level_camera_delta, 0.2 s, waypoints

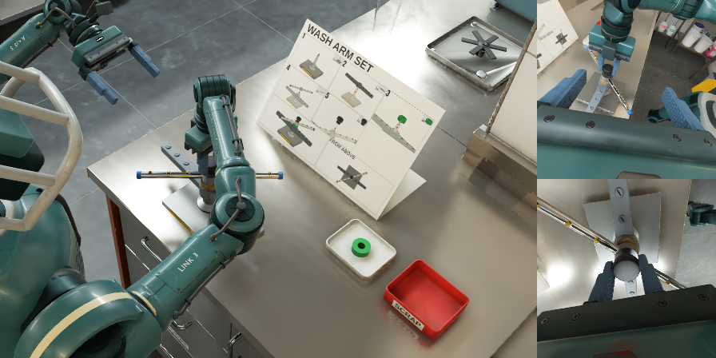R -48 1048 952, -2 100 1, -65 0 -76, 34. L -210 895 1023, 73 40 -56, -59 -6 -81, 110. Base. Camera 1202, 6 75 66, 100 -7 0

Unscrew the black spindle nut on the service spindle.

R501500499500447500488 L500500500 B500500500
